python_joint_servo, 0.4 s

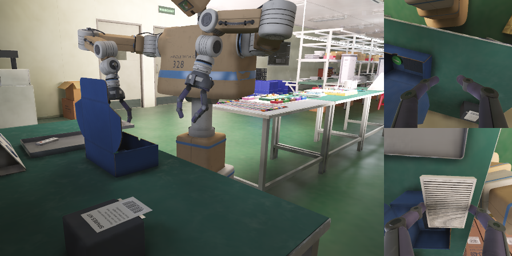R joints 99 47 -110 129 -63 -6 5, 313 -227 918, 7 21 -98, -96 28 0, 81, tips 0 -51 146, 0 47 147. L joints 98 32 -87 130 -84 -7 99, 350 156 993, 24 -17 -96, 3 98 -17, 34, tips 0 25 146, 0 -25 147. Torso joints 532. Base. Camera 1079 651 1159, -81 -53 -23, -55 83 1
right.servo_j([1.729, 0.828, -1.911, 2.255, -1.107, -0.101, 0.093])
right.gripper.move(0.081)
right.move_thumb(0.000, -0.051, 0.146)
right.move_index(0.000, 0.047, 0.147)
left.servo_j([1.707, 0.552, -1.514, 2.277, -1.459, -0.114, 1.723])
left.gripper.move(0.034)
left.move_thumb(0.000, 0.025, 0.146)
left.move_index(0.000, -0.025, 0.147)
torso.move(0.532)
base.move(0.000, 0.000, 0.000)

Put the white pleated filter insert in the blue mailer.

right.servo_j([1.688, 0.402, -1.865, 1.814, -1.077, 0.006, 0.101])
right.gripper.move(0.066)
right.move_thumb(0.000, -0.036, 0.146)
right.move_index(0.000, 0.025, 0.145)
left.servo_j([1.701, 0.554, -1.517, 2.278, -1.456, -0.121, 1.722])
torso.move(0.534)
